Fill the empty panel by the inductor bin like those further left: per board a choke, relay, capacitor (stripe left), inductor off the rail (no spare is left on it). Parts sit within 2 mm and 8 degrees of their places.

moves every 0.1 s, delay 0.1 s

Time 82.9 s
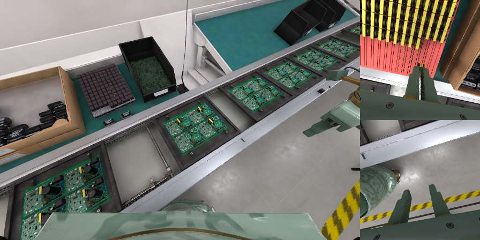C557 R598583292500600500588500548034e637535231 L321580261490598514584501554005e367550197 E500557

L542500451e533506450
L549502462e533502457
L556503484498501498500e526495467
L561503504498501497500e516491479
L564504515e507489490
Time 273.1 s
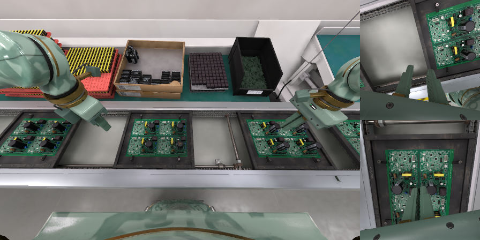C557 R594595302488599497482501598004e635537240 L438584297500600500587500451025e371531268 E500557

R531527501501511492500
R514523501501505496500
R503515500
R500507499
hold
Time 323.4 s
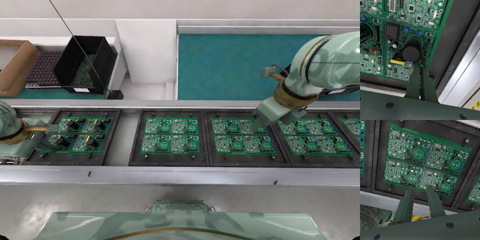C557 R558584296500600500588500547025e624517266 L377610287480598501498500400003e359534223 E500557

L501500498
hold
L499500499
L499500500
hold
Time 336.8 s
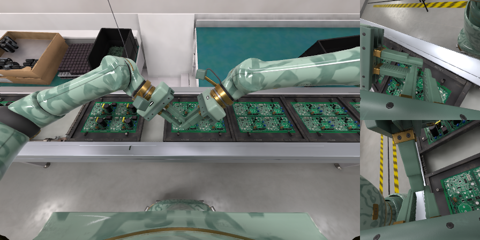C557 R500586299429566476501534594015e604526290 L500584300571565473430567476012e395563287 E500557

hold
hold
L500499499500500500487
hold
hold
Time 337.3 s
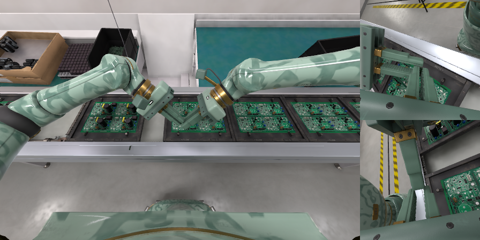C557 R500586299429566476500534594015e604526290 L500584300571565473430567477004e395563287 E500557

hold
hold
hold
R500500499500500500510
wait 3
R503496501
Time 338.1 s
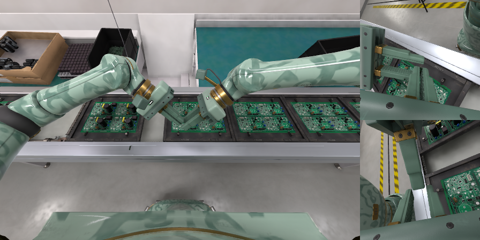C557 R500587299429566476500535594025e604527290 L500584300571565472430567477003e395563287 E500557

R509491502
R521489503500505495500 L497500500500498502500
R538490502498512487500 L491502500498496505500
R551494499497520480500e521465470 L481504501495491510500
R559500496496526474500e522470466 L468506504491485516500e492490496
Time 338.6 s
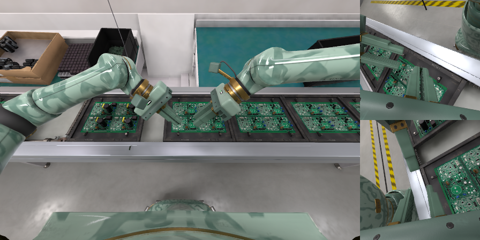C557 R516583300438577486522535591025e613517280 L495585301568569475427561469003e393560286 E500557

R563503494496529470500e521482469 L457508505489479521500e477470493
R564504494495530469500e517493474 L450510505489475524500e474460491
R564503494496530470500e514494478 L445509507490472526500
R560501493496528472500e507497486 L445509506491471525500
R548501494497522476500e504498493 L445509506493469524500
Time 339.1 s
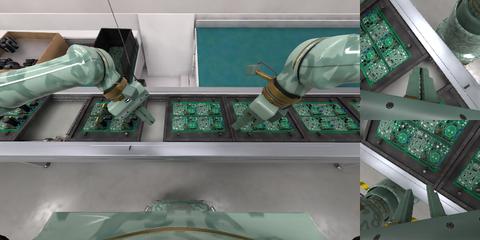C557 R546584298479598501575516564025e621512268 L472590304545588485432523431003e382547281 E500557

R533500496498515483500e503501497 L445509507495468524500
R518499498499508490500e502503500 L445509507498467523500
R508500499499503496500e500502501 L444509507500466522500
R502500499 L450515506502470519500
L461526504502477515500
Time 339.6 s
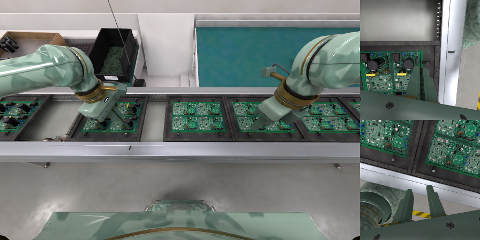C557 R559584296499600500588500548025e623513265 L440596308508600499486500401003e373537271 E500557

L476529502501486510500
L490523501
L499514500501499501500
hold
hold
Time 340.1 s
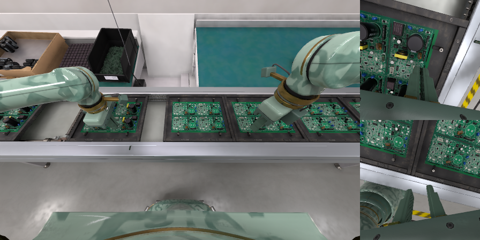C557 R559584296500600500588500548025e623513265 L434607309500600500499500400003e373540270 E500557

hold
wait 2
L500503499
L500506499
L500507499
L500507499
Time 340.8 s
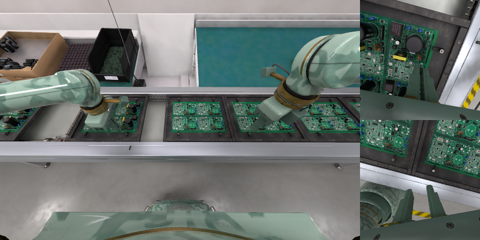C557 R559584296500600500588500548025e623513265 L434608309500600501499501400003e373541270 E500557

L500505499
L500502500
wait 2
L501501499
hold
L500501498
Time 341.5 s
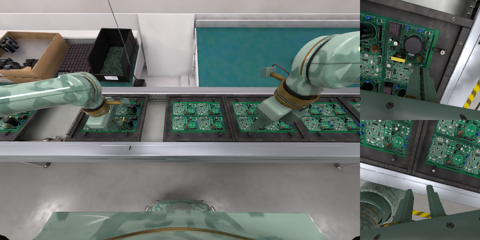C557 R559584296500600500588500548025e623513265 L434610309500600501499501400003e373542271 E500557

hold
L499502499
L500503500
hold
hold
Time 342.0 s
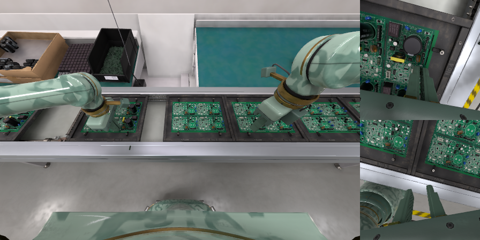C557 R559584296500600500588500548025e623513265 L434610309500600501499501400003e373542271 E500557

L500501500
L500499500
hold
L501500501
L500500500
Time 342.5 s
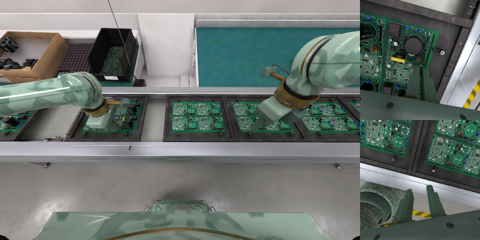C557 R559584296500600500588500548025e623513265 L434610309500600501499501400003e373542270 E500557

hold
L499500498
L499500498
L499500499
L499500501
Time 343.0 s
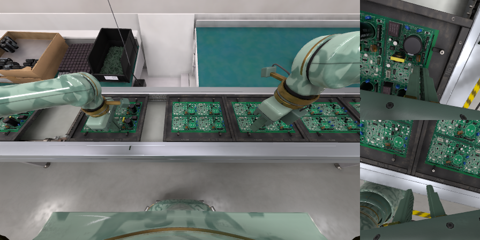C557 R559584296500600500588500548025e623513265 L434610308500600501499501400003e373542270 E500557

L500500501
L501501500
L502501499
hold
L501501498
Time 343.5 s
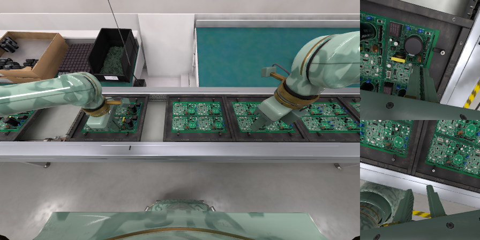C557 R559584296500600500588500548025e623513265 L434610309500600501499501400003e373542271 E500557

L500501498
L499501499
L499502500
hold
hold
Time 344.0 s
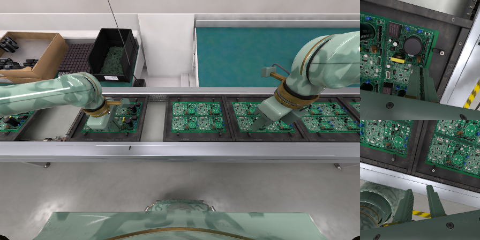C557 R559584296500600500588500548025e623513265 L434610309500600501499501400003e373542271 E500557

L499500500
L499499500
L498499500
L498500499
hold
L500500500
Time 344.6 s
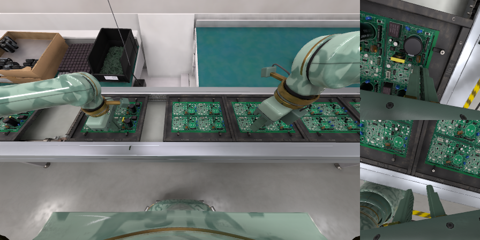C557 R559584296500600500588500548025e623513265 L434610308500600501499501400003e372542270 E500557

L501500500
hold
L501500499
L500500498
L499500499
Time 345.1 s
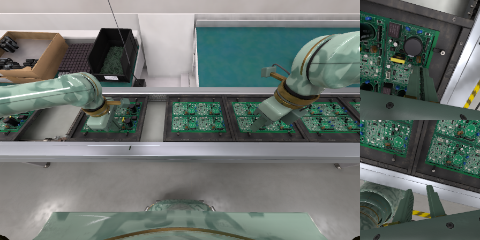C557 R559584296500600500588500548025e623513265 L434610309500600501499501400003e373542270 E500557

L499500500
L499500501
hold
L500499501
L501499500
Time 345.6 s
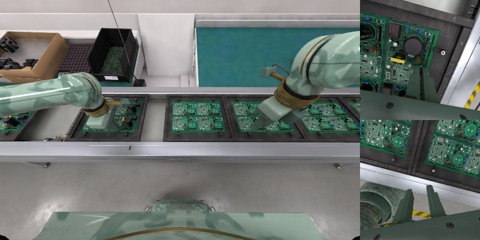C557 R559584296500600500588500548025e623513265 L434610309500600500499500400003e373543270 E500557

L500500499
L500501499
L500501499
hold
hold
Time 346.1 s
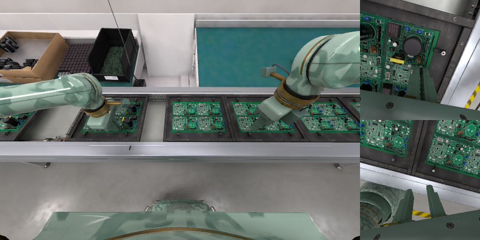C557 R559584296500600500588500548025e623513265 L434611309500600501499501400003e373543270 E500557

L500500499500500500510
L500500499500500500505
hold
hold
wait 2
L500492500
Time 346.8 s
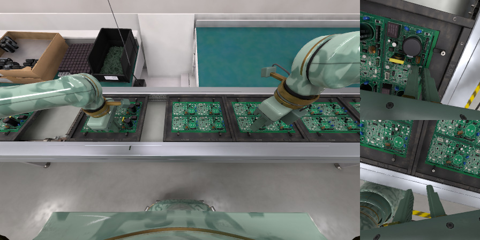C557 R559584296500600500588500548025e623513265 L434611309500600501499501400007e373543270 E500557

L500483499500500500526
L502469498
L508461495
L526470485
L543484474
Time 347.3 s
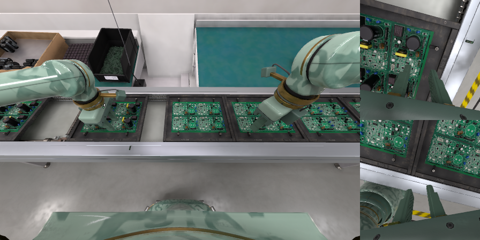C557 R559584296500600500588500548025e623513265 L435599308500600501499501400033e373537270 E500557

L552492469499500500500
L552494468
L553495467
L553495468
L554494467
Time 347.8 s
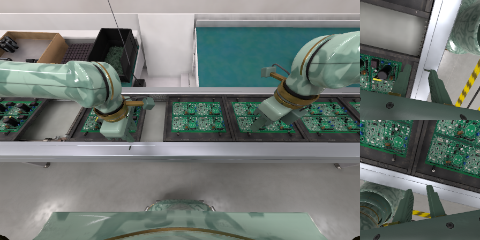C557 R559584296500600500588500548025e623513265 L464593290499600500499500400033e395530292 E500557

L552494468
L548495470
L543496474
L532497481
L520498488
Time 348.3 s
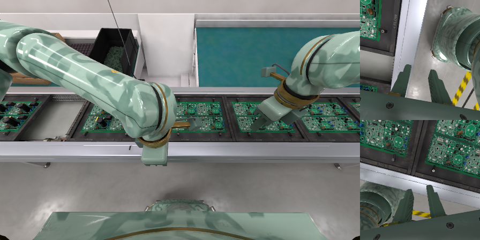C557 R559584296500600500588500548025e623513265 L487591276499600500499500400033e421524302 E500557

L510499494
hold
hold
hold
B501503500
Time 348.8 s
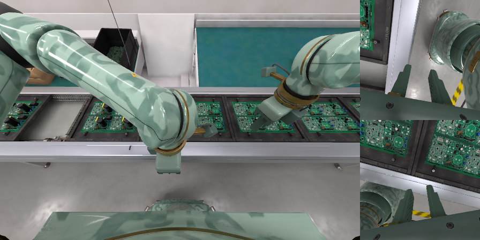C557 R559584296500600500588500548025e623513265 L493590273500600500499500400033e428523303 E500557

B505513500
B509527500
B514539501
B517548501
B519554500
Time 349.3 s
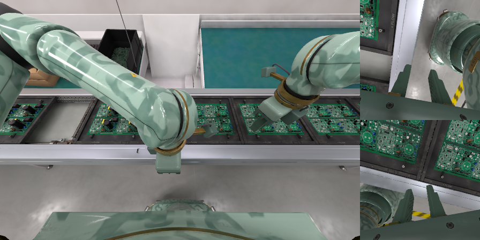C557 R559584296499600500588500548025e623513265 L493590273500600500499500400033e428523304 E500557

B519554500
B518551500
B515543501
R502500499 B511533501
B506519500
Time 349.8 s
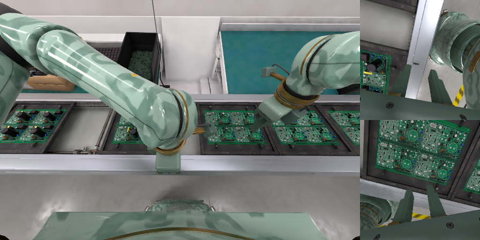C557 R559584296500600500588500548025e623513265 L493590273500600500499500400033e428523303 E500557

hold
hold
hold
hold
hold
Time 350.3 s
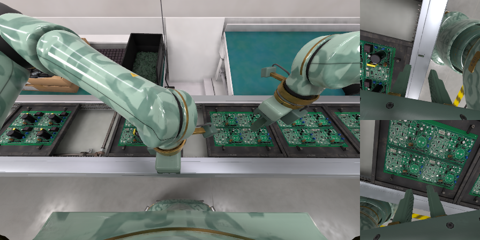C557 R559584296500600500588500548025e623513265 L493590273500600500499500400033e427523304 E500557

hold
hold
hold
L501504499
L502509499
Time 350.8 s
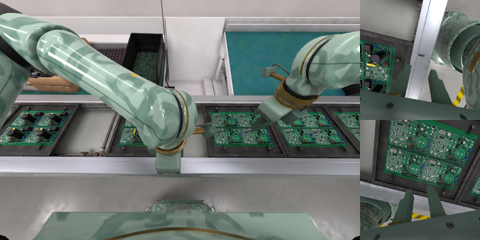C557 R559584296500600500588500548025e623513265 L493590273500600500499500400033e428523303 E500557

L503515499
L504519498
L503517498
L502511499
L501505500501500500500
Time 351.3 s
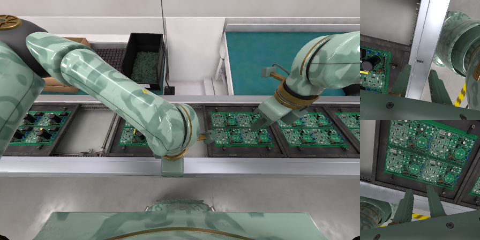C557 R559584296500600500588500548025e623513265 L494598272500600500499500400033e431529304 E500557

hold
hold
hold
hold
L500506499500500500493
L500513499
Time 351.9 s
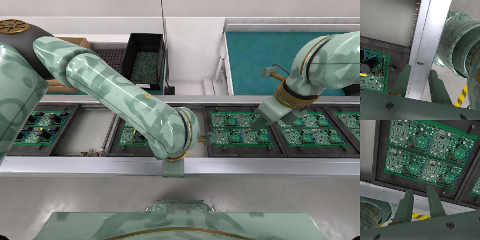C557 R559584296500600500588500548025e623513265 L495600272500600500499500400033e431531305 E500557

L500519500
L500521500
L500516499e499518500
L500509499e499512500
L500504500
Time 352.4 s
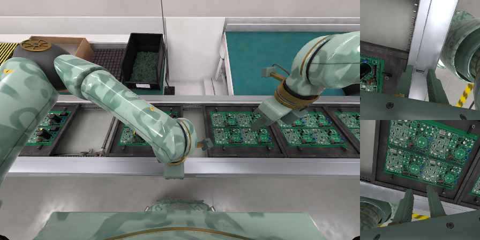C557 R559584296500600500588500548025e623513265 L495609272500600500499500400026e432538305 E500557

L500502500500499500484
hold
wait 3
L500502501501500500494
hold
hold
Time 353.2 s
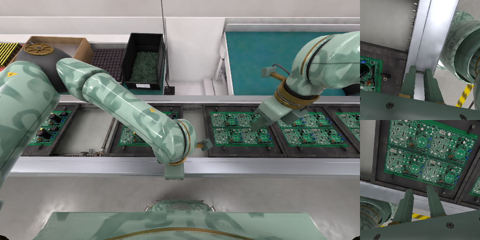C557 R559584296500600500588500548025e623513265 L495609272500600500499500400016e431539305 E500557

L500493501
L498484502500499500500
L490474510500495500500
L478470521500489500500
L466478534500482500500
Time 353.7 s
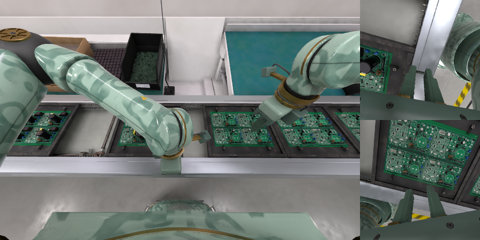C557 R559584296500600500588500548025e623513265 L492601275500600500505500400016e428533305 E500557

L457490543500478500500
L453496546500476500500e443500478
L452496547500475500500e448502475
L453496547500475501500
L452496548500475501500
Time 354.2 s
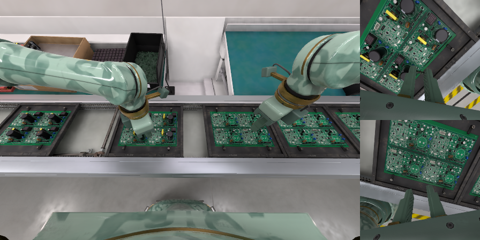C557 R559584296500600500588500548025e623513265 L465596302501600499551499414016e394528291 E500557

L453496547501476501500
L452496548501475500500
L452496548501475500500
L452496548501475501500
L452496549500475501500
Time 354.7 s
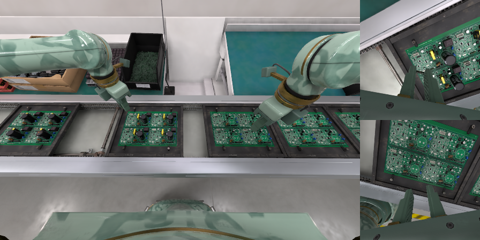C557 R559584296500600500588500548025e623513265 L442594326501600500581499442016e384528283 E500557

L452496549500475501500
L452496548501475501500
L453498548501476501500
L456505545501477501500
L462515539501480501500
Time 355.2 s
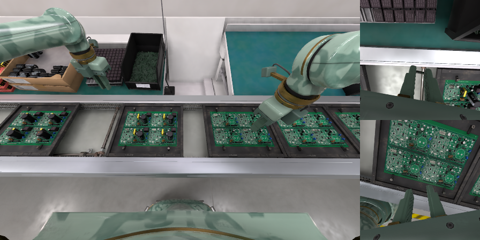C557 R559584296500600500588500548025e623513265 L416593352501600499599499484016e386529285 E500557

L477529524502488501500
L492538509
L500533502
L502522500
L501511500500500500500
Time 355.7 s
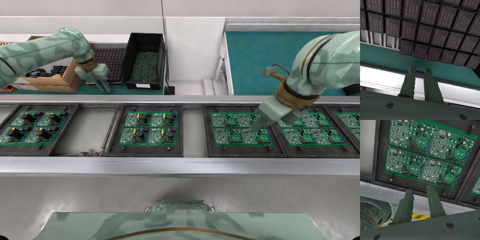C557 R559584296500600500588500548025e623513265 L408608360500600500600500499016e392538290 E500557

hold
hold
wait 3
L500500499
L500501499
L500503499
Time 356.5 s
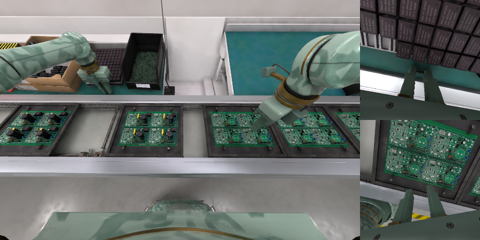C557 R559584296500600500588500548025e623513265 L408610360500600500600500499016e393539291 E500557

L500503500
L501503500
L500499500
hold
hold
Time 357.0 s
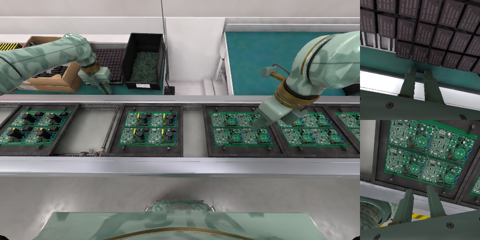C557 R559584296500600500588500548025e623513265 L408611360500600500600500499016e393540291 E500557

hold
hold
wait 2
L500499499500500500510
L500499500500500500508
L500499500
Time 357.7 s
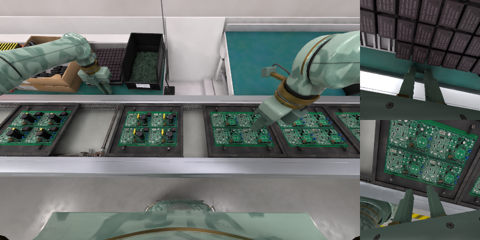C557 R559584296500600500588500548025e623513265 L408611360500600500600500499026e393540291 E500557

hold
hold
hold
L500492499
L501482498500500500516
L503468494500501500500
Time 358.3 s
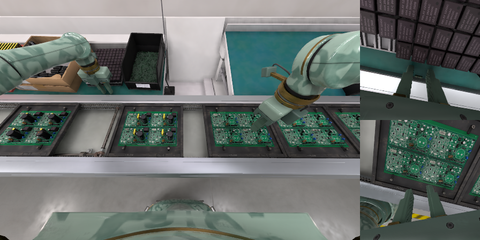C557 R559584296500600500588500548025e623513265 L408608360500600500600500499024e392538290 E500557

L506459487500502500500
L515464471500506500500
L523474454500510500500
L526482446499512500500
L528484443499513500500
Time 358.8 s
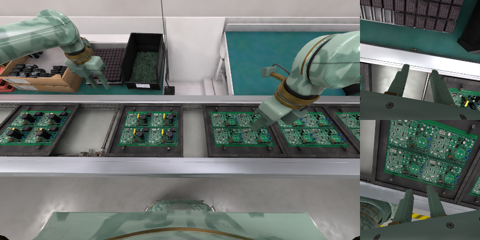C557 R559584296500600500588500548025e623513265 L414592349500600501600500491040e383530282 E500557

L529485443499513500500e483488478
L528485443498513499500
L528485443498512499500
L528485444499512500500
L526486448499512500500
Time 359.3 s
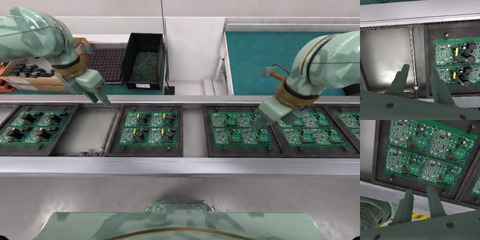C557 R559584296500600500588500548025e623513265 L431583315500600501594501465040e373524269 E500557

L523488453498511500500
L517491466498508500500
L511494479499504499500
L505497490499502499500
L501500496
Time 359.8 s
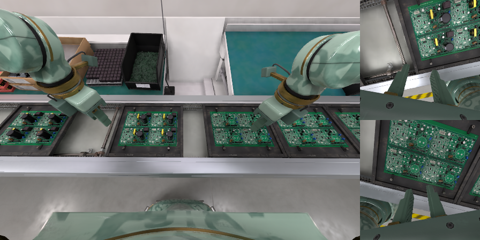C557 R559584296500600500588500548025e623513265 L440578297500600501588501452040e372520268 E500557

hold
hold
hold
hold
hold
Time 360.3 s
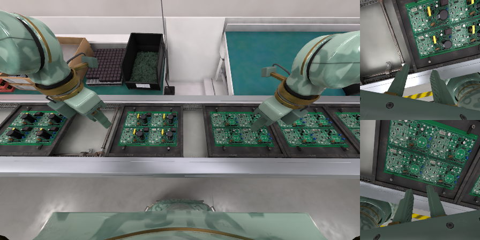C557 R559584296500600500588500548025e623513265 L440578297500600500588500452040e372521268 E500557

hold
hold
hold
hold
hold
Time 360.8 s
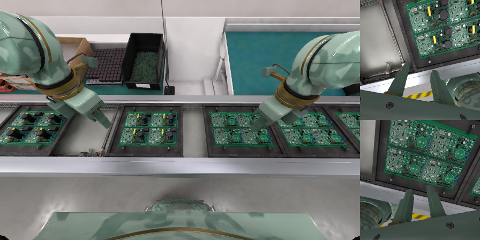C557 R559584296500600500588500548025e623513265 L440578297500600500588500452040e372521268 E500557

done
